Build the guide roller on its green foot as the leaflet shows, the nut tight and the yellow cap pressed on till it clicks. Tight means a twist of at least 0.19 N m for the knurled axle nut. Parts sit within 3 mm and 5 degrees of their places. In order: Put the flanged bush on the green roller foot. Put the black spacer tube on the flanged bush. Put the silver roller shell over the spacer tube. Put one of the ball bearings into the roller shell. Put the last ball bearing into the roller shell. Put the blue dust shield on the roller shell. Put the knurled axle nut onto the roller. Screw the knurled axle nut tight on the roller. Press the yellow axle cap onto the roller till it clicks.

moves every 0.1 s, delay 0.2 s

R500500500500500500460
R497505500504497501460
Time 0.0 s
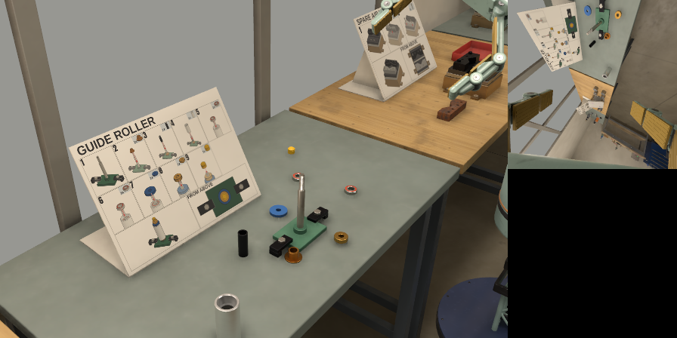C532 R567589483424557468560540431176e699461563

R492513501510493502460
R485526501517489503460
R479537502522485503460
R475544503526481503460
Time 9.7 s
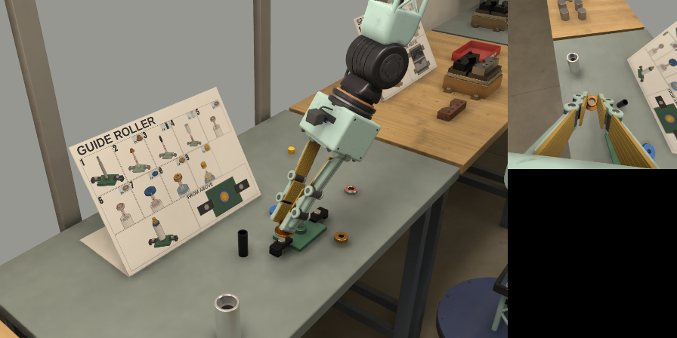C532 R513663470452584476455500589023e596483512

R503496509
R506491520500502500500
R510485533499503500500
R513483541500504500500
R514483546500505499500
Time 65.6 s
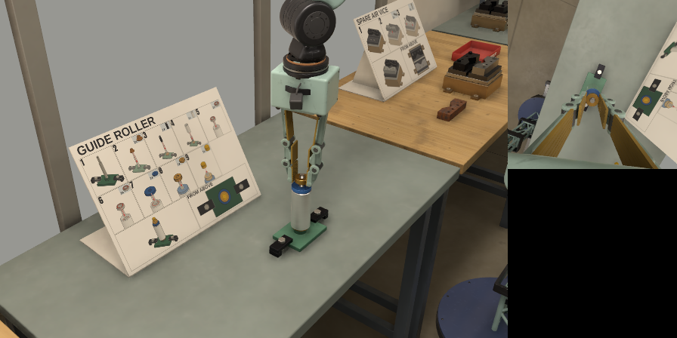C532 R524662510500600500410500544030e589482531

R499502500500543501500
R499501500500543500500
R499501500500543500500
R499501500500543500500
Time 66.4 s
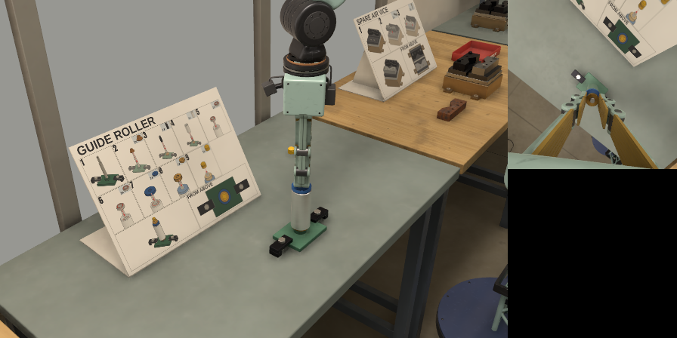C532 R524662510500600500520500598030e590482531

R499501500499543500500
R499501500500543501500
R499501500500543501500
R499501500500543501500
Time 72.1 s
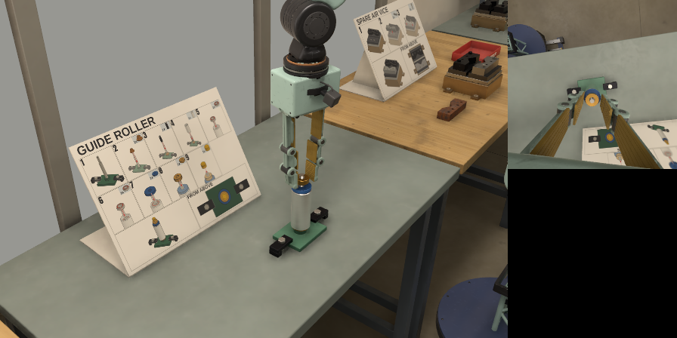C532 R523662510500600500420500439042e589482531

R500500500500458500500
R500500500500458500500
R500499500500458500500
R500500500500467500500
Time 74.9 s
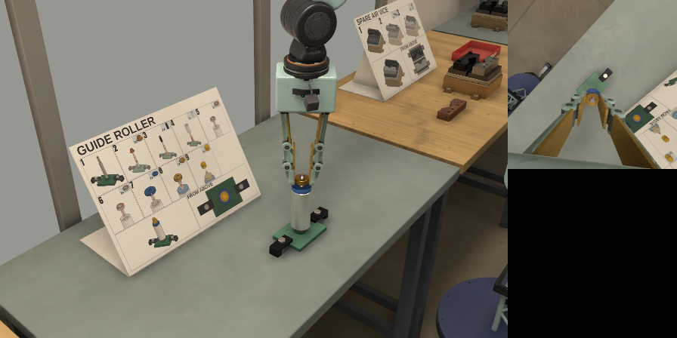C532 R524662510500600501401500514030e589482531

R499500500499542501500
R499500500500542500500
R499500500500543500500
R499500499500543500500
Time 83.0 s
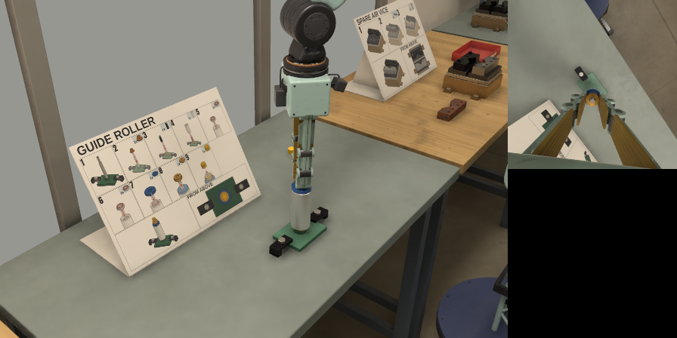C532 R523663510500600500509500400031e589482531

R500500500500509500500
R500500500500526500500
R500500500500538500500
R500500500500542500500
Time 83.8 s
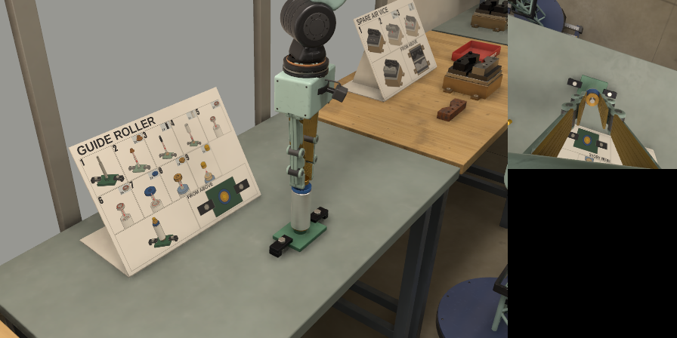C532 R524663510500600500441500419030e589482531

R500500500500542500500
R499500499500543500500
R499500499500543500500
R499500499500542500500
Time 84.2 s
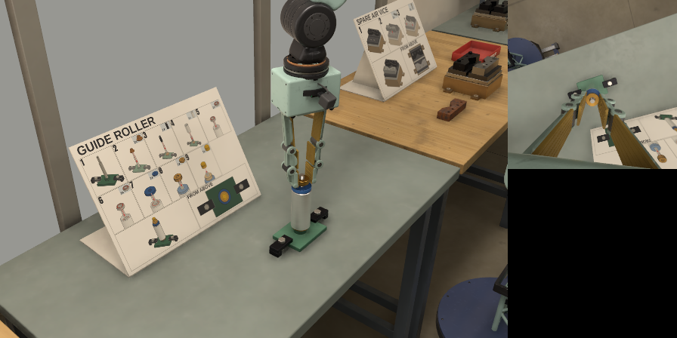C532 R524663510500600500405500468030e589482531

R499500500500542500500
R499500500500542500500
R499500500500543500500
R499500499500543500500
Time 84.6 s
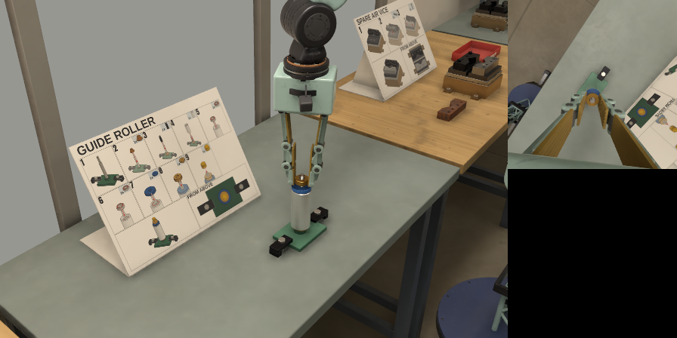C532 R524663510500600500404500529030e589482531

R499500499500542500500
R499500500499542501500
R499500500499543501500
R499500500500542500500
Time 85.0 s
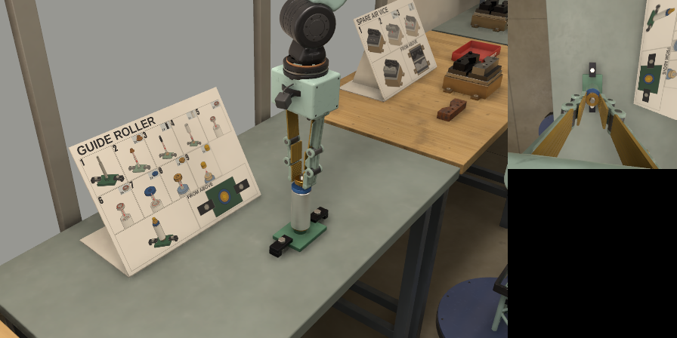C532 R524663510501600501439500580030e589483531

R498500500500542499500
R499500500500542500500
R499500500500543502500
R499500500500543501500
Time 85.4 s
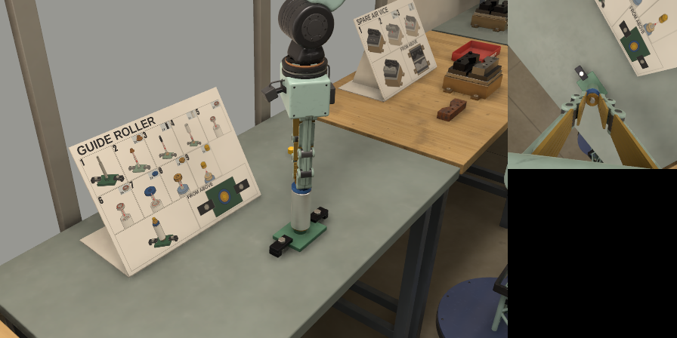C532 R524663510501600501489500599030e589483531

R499500500499543500500
R499500500500542500500
R499500500500542501500
R499500500500543501500
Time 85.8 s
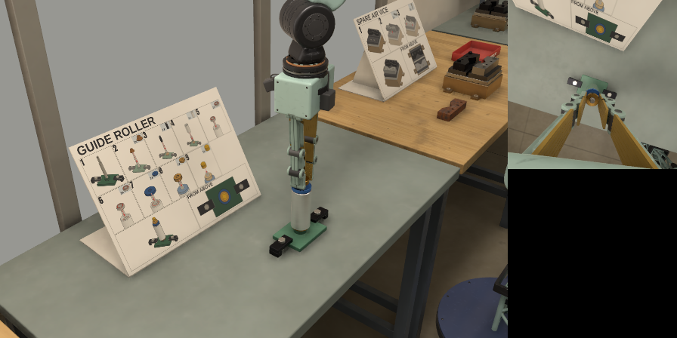C532 R524663510501600500556500583030e589483531

R499500501499543500500
R499500501500542500500
R499500501500542501500
R499500500500543501500
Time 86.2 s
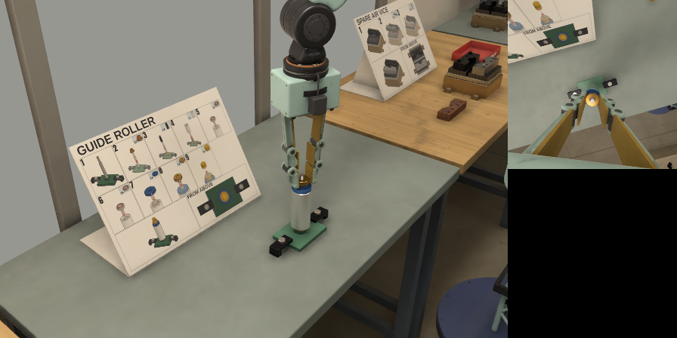C532 R524663510500600500594500534030e589483531

R499500500500543501500
R499500500500542500500
R499500500500542500500
R499500501500543501500
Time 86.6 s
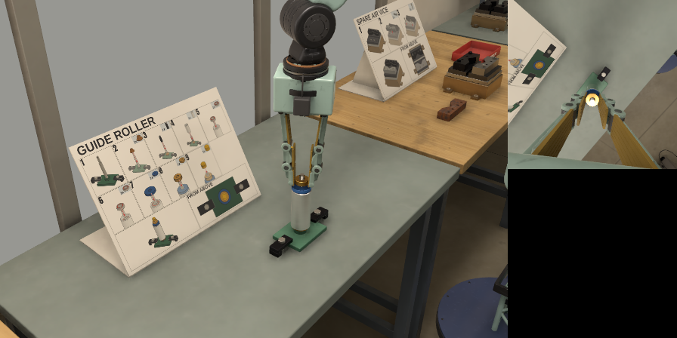C532 R524663510500600500596500473030e589483531

R499500500500543501500
R499500500500540500500
R499500500500525500500
hold
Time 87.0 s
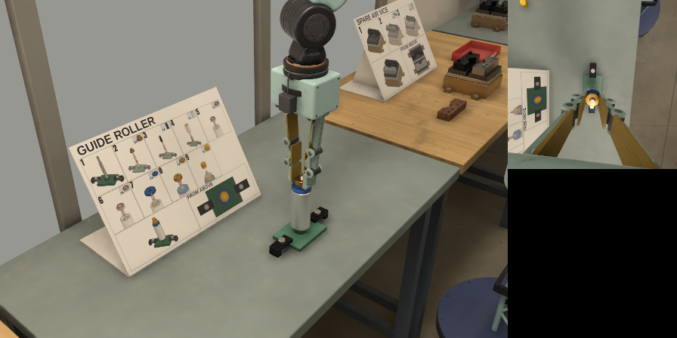C532 R524663510500600500562500422030e589483531

hold
hold
R500500500500500501512
hold
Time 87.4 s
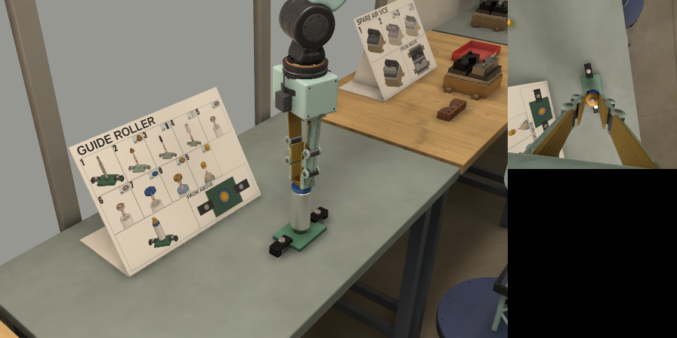C532 R524663510501600500550500413030e589483531

hold
R500500500500499500500
R500500500500490500500
R500500500500474500500
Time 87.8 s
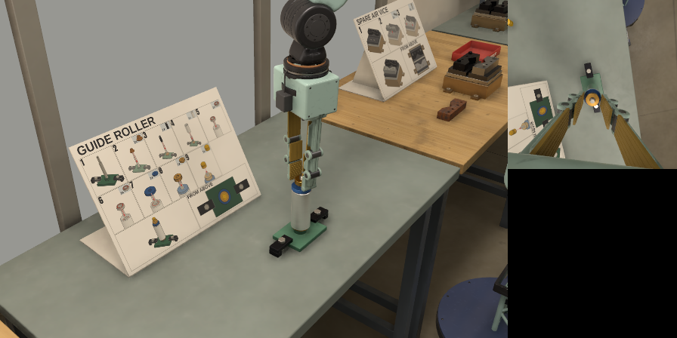C532 R524663510500600500550500413042e589483531

R500500500500462500500
R500500500500457500500
R500500500500457500500
R500500500500457500500
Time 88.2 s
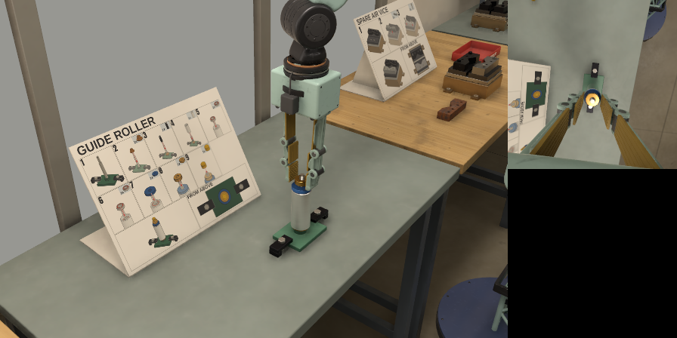C532 R524663510500600500580500440042e589483531

R500500500500458500500
R500500500500458500500
R500500500500458500500
R499500500500458500500
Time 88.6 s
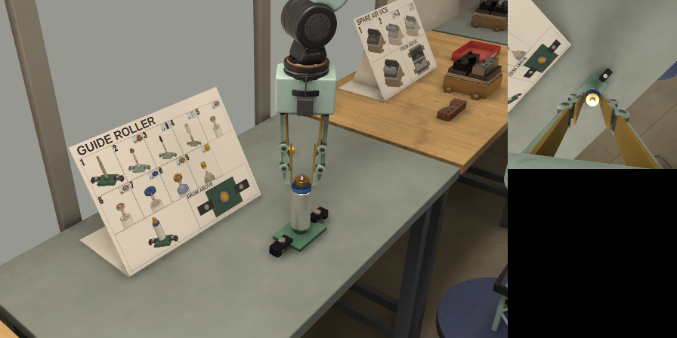C532 R524663510500600500600500498042e589482531

R499500500500458500500
R500500500500458500500
R501500500500457500500
R500499500501457500500
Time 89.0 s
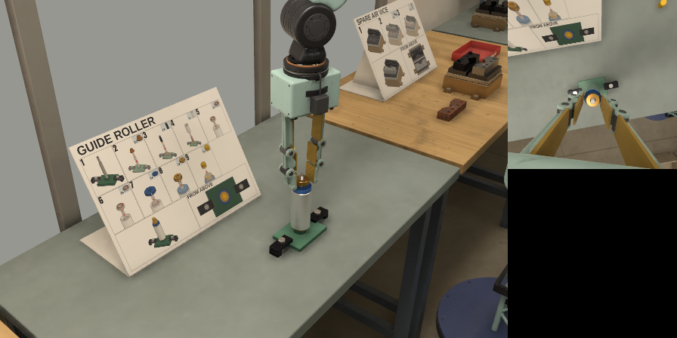C532 R523663510500600500583500556042e589483531

R500500500501457500500
R500500500500458500500
R500500501500458500500
R500500501500458500500
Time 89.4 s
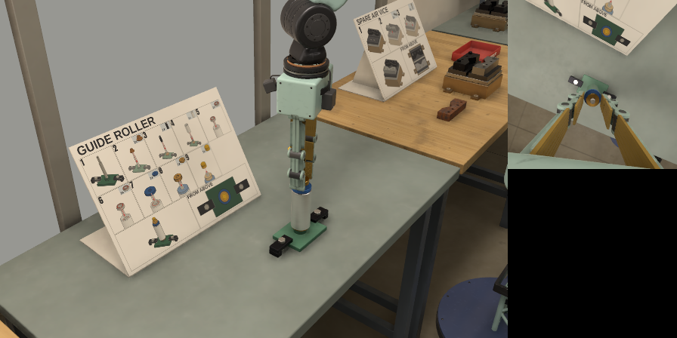C532 R524663510500600500533500594042e589482531

R500500500500458500500
R500500500500458500500
R500500500500458500500
R500500500500458500500
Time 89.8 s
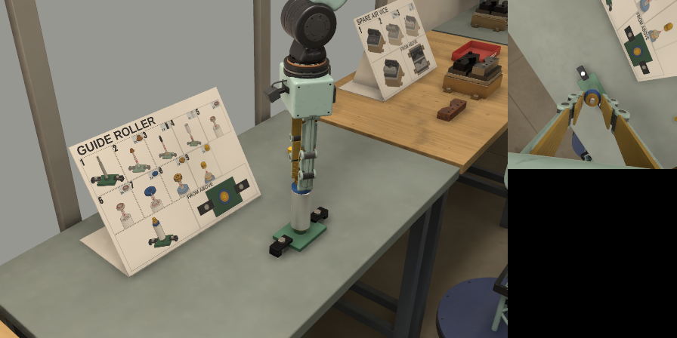C532 R523663510500600500473500596042e589482531

R500500500501458500500
R500500500501457500500
R500500499500457500500
R500500500500458500500
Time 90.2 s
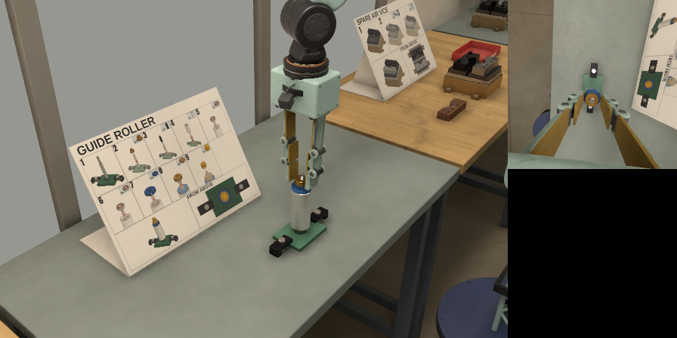C532 R524663510500600500422500562042e589482531

R500500500500458500500
R500500500500458500500
R500500500500458500500
R500500500500458500500
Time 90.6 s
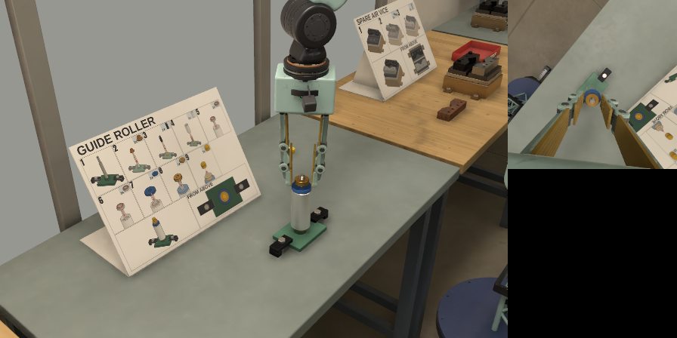C532 R524663510500600500401500512042e589483531

R500500500500457500500
R500500500500457500500
R500500500500458500500
R500500500500458500500
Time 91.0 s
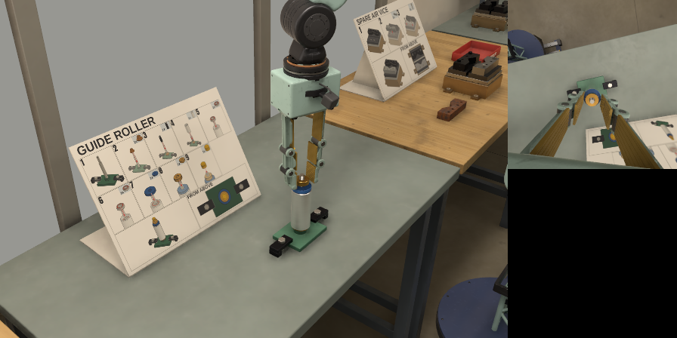C532 R523663510500600500416500445042e589483531

R500500500500458500500
R500500500500458500500
R500500500500458500500
R500500500500461500500
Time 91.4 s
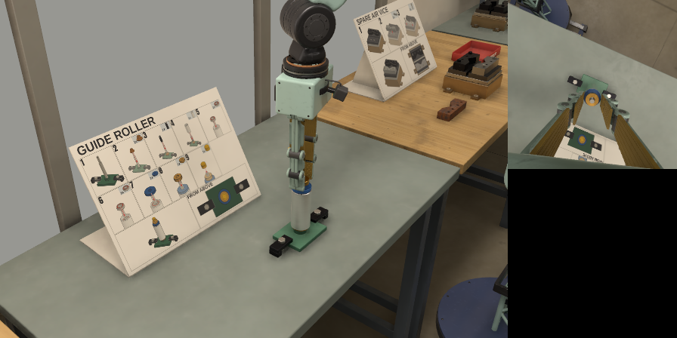C532 R523663510500600500464500407042e589483531

R500500500500475500500
R500500500500490500500
hold
R500500500500501500460
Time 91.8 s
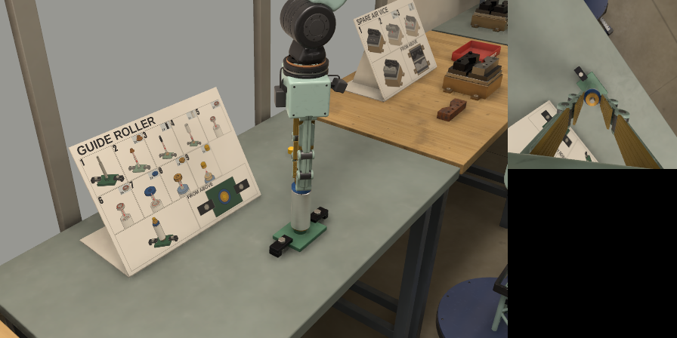C532 R523663510500600500509500400042e589483531

R500500500500501500460
R500500500500500500460
R500500500500500500468
R500500500
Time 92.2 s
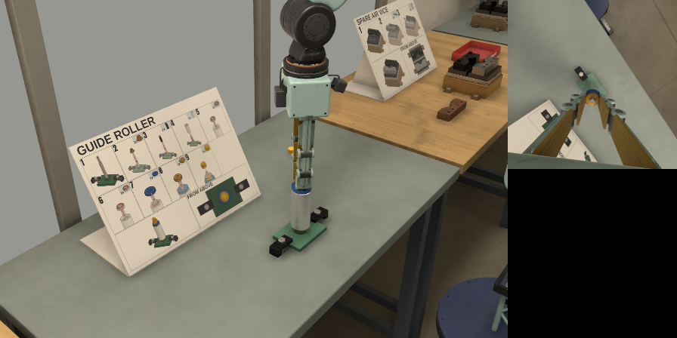C532 R523663510500600500509500400031e589483531

hold
R500500500500503500500
R500500500500517500500
R500500500500533500500
R500500500500541500500
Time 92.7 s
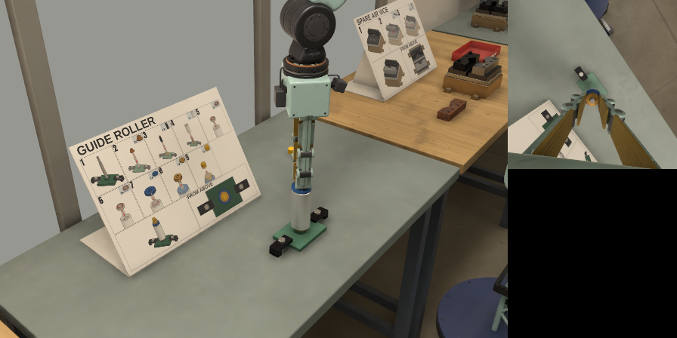C532 R523663510500600500507500400030e589483531

R500500500500543500500
R500500500500543500500
R500500500500542500500
R500500500500542500500
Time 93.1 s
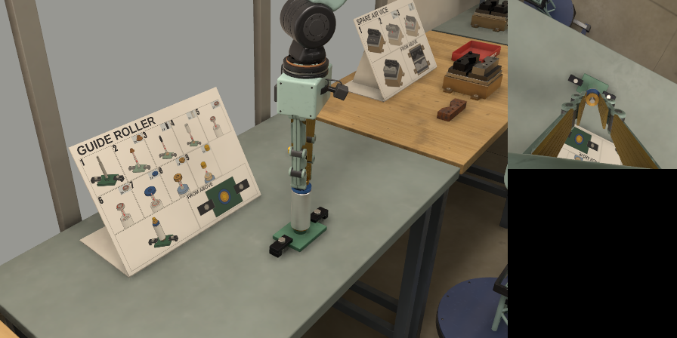C532 R523663510500600500455500411030e589483531

R500500500500542500500
R500500499500542500500
R500500499500543500500
R499500499500543500500
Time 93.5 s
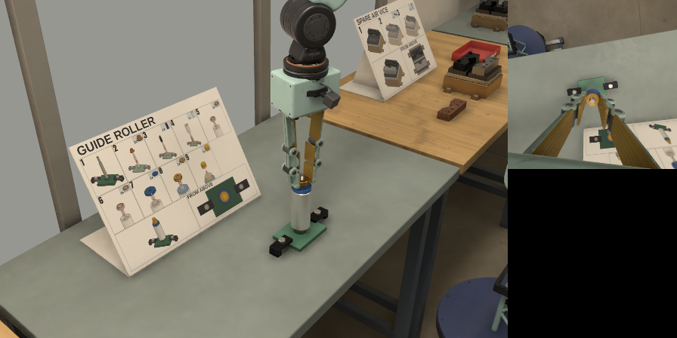C532 R524663510500600500411500454030e589483531

R499500499500542500500
R499500499500542500500
R499500499500543500500
R499500500499543501500
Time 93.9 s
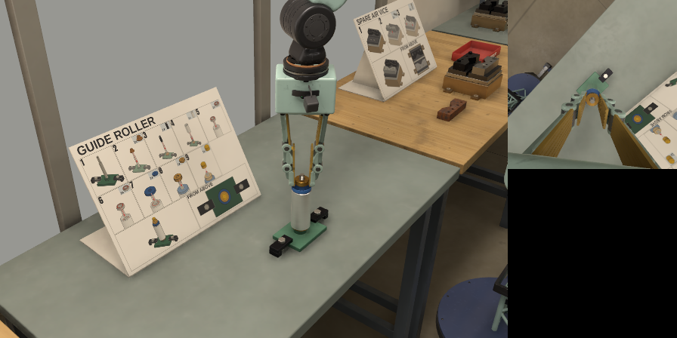C532 R524663510500600500401500514030e589483531

R499500500499542501500
R499500499500542500500
R499500499500542500500
R499500499500543500500
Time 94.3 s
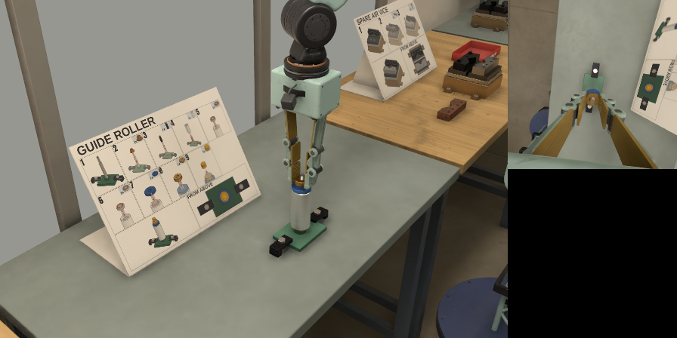C532 R524663510500600500428500569030e589482531

R499500500499542501500
R498500500500542501500
R498500500500542501500
R498500500500543500500
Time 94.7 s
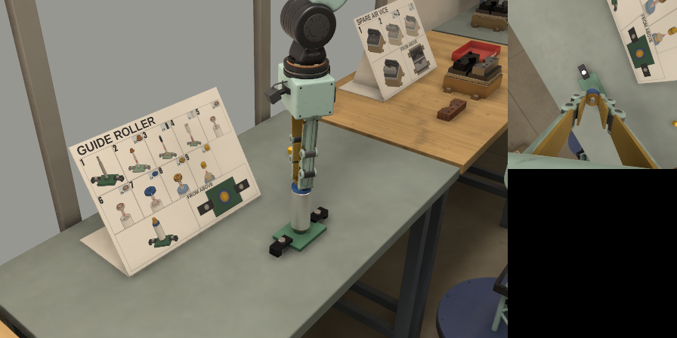C532 R524663510500600500482500598030e589483531

R498500500500543500500
R499500500500542501500
R499500500500542501500
R499500500500543501500
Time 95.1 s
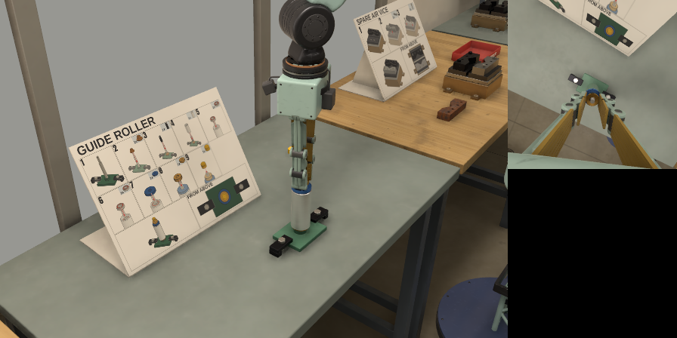C532 R524663510501600500536500593030e589483531

R499500501500543500500
R499500501500542500500
R499500501500542500500
R499500501500542501500
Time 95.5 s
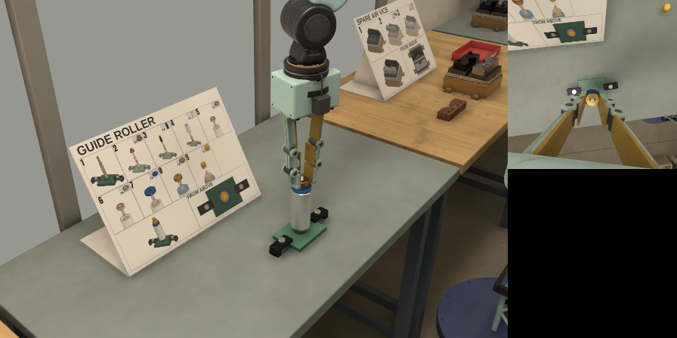C532 R524663510500600500584500555030e589483531

R499500501500543501500
R499500501500543500500
R499500501500542500500
R499500501500542500500
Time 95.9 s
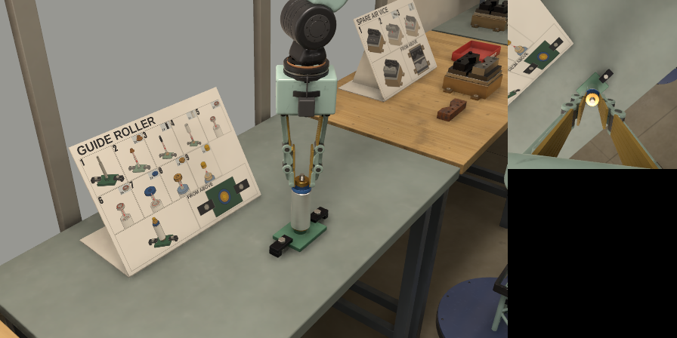C532 R524663510500600500599500488030e589483531

R500500501500543500500
R500500501500543501500
R500500500501533500500
R500500501500517500500
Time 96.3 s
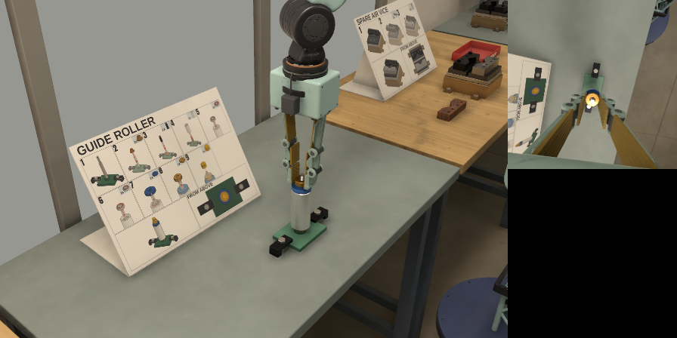C532 R524663510500600500579500439030e589483531

hold
hold
R500500500501499500511
hold
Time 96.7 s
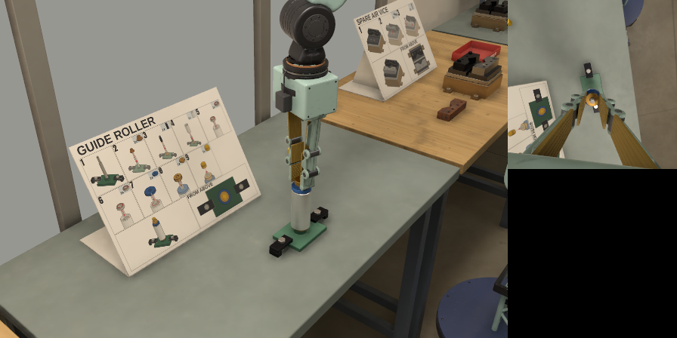C532 R524663510500600500550500413030e589483531

hold
hold
R500500500
hold
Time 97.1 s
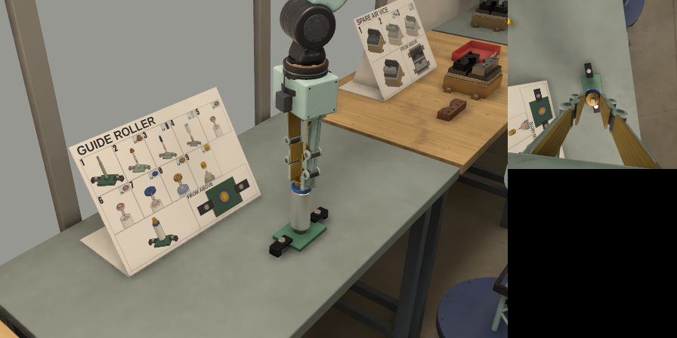C532 R523663510500600500550500413041e589483531

R500500500500497500500
R500500500500483500500
R500500500500468500500
R500500500500460500500
